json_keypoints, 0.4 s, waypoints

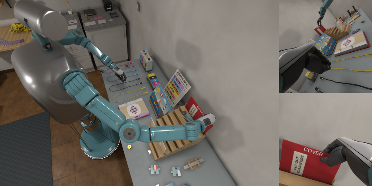R 493 -702 295, 53 20 -82, 77 -51 38, 0, tips 16 40 124, 22 53 125, 5 53 125. L 401 -34 121, 11 -36 -93, -27 89 -37, 0, tips 14 -39 124, 22 -48 125, 4 -49 125. Base. Camera -35 -711 1020, 41 43 -80, 74 -67 1
{"right": {"points": [429.1, -726.1, 393.7, 485.6, -697.3, 291.4, 501.1, -707.4, 299.0], "thumb": [15.8, 40.0, 123.5], "index": [22.4, 52.7, 124.6], "middle": [5.4, 52.7, 125.3]}, "left": {"points": [388.7, 9.0, 232.8, 398.8, -25.1, 117.8, 404.2, -42.9, 125.2], "thumb": [13.6, -38.9, 123.6], "index": [21.6, -47.7, 124.7], "middle": [4.1, -49.0, 125.1]}, "base": [0.0, 0.0, 0.000]}

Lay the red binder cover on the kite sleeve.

{"right": {"points": [449.7, -733.5, 467.0, 482.7, -691.5, 359.1, 500.6, -700.8, 362.9], "thumb": [19.0, 69.0, 109.5], "index": [19.2, 35.0, 116.0], "middle": [4.7, 42.5, 120.0]}, "left": {"points": [389.2, 9.2, 233.0, 399.2, -25.0, 118.0, 404.6, -42.7, 125.5], "thumb": [14.4, -40.9, 122.2], "index": [22.4, -50.0, 124.8], "middle": [4.1, -49.0, 125.5]}, "base": [0.0, -0.1, 0.000]}
